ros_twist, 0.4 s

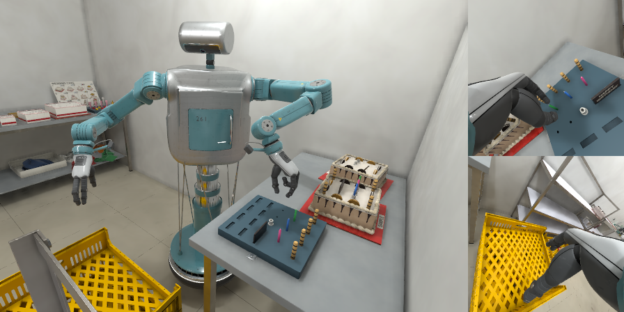R 325 -466 34, 0 0 -100, 100 0 0, 96, tips 15 -12 123, 21 106 124, 4 106 125. L 520 202 111, -1 1 -100, -73 -68 0, 12, tips 16 -27 124, 15 -66 125, 7 -43 74. Base. Camera 1135 -107 506, -90 20 -38, 19 98 5

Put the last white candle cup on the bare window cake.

right_twist: {linear: {x: 0.000, y: 0.000, z: 0.000}, angular: {x: 0.00, y: 0.00, z: 0.00}}
right_gripper: {position: 0.096}
right_thumb: {thumb_x: 0.000, thumb_y: 0.000, thumb_z: 0.000}
right_index: {index_x: 0.000, index_y: 0.000, index_z: 0.000}
right_middle: {middle_x: 0.000, middle_y: 0.000, middle_z: 0.000}
left_twist: {linear: {x: 0.043, y: -0.076, z: -0.156}, angular: {x: 0.00, y: 0.00, z: 0.01}}
left_gripper: {position: 0.013}
left_thumb: {thumb_x: 0.000, thumb_y: 0.000, thumb_z: 0.000}
left_index: {index_x: 0.000, index_y: 0.000, index_z: 0.000}
left_middle: {middle_x: 0.000, middle_y: 0.000, middle_z: 0.000}
cmd_vel: {linear: {x: 0.000, y: 0.000}, angular: {z: 0.000}}
